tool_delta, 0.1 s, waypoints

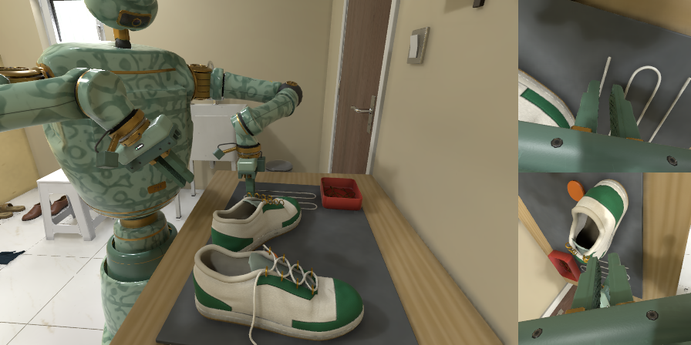R -151 216 509, 54 81 23, -84 54 10, 11. L -25 362 730, 4 100 -1, 12 0 99, 13. Base. Camera 406, 0 37 93, 100 0 0

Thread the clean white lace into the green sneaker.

R500499501499500501500 L497498522500500503500 B500501500
